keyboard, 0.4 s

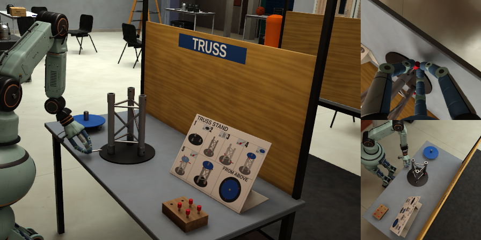R -377 729 1593, 57 82 -4, -42 33 85, 6, tips 0 -22 146, 5 2 147, -5 2 147. Base. Camera 1484, 2 33 94, 100 -6 0

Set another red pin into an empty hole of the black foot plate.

> d2 w1 z8
